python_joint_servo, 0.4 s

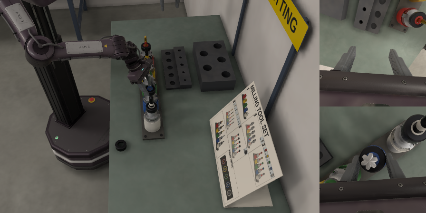R joints 52 21 -80 76 -44 -49 112, 566 -33 157, 46 3 -89, 9 -100 1, 49. L joints 101 67 -112 101 -77 1 -97, 454 361 315, 0 0 -100, -66 -76 0, 65. Torso joints 927. Base. Camera 1075 -816 1174, -32 55 -78, 87 49 -1
right.servo_j([0.900, 0.363, -1.399, 1.328, -0.770, -0.848, 1.958])
right.gripper.move(0.049)
left.servo_j([1.759, 1.168, -1.963, 1.771, -1.338, 0.024, -1.694])
left.gripper.move(0.065)
torso.move(0.927)
base.move(0.000, 0.000, 0.000)

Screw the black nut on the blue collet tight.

right.servo_j([0.898, 0.348, -1.382, 1.314, -0.796, -0.871, 2.025])
right.gripper.move(0.059)
left.servo_j([1.761, 1.165, -1.961, 1.774, -1.341, 0.024, -1.689])
torso.move(0.926)
base.move(0.000, 0.000, -0.001)
